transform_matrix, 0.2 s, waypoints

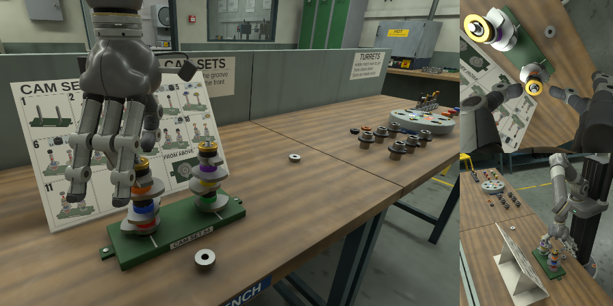R 574 369 177, -1 0 -100, -64 77 1, 46, tips 0 -36 158, 30 110 168, 0 33 160, -30 108 170. Camera 206 516 362, 65 -63 -43, -68 -73 3
matrix: -0.771 -0.637 -0.012 0.574 -0.637 0.771 -0.003 0.369 0.011 0.005 -1.000 0.177; gripper: 0.046; thumb: 0.000 -0.036 0.158; index: 0.030 0.110 0.168; middle: 0.000 0.033 0.160; ring: -0.030 0.108 0.170

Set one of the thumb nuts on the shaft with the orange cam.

matrix: -0.790 -0.613 -0.012 0.550 -0.613 0.790 -0.003 0.360 0.012 0.005 -1.000 0.185; gripper: 0.049; thumb: 0.000 -0.037 0.158; index: 0.030 0.123 0.159; middle: 0.000 0.035 0.160; ring: -0.030 0.122 0.160
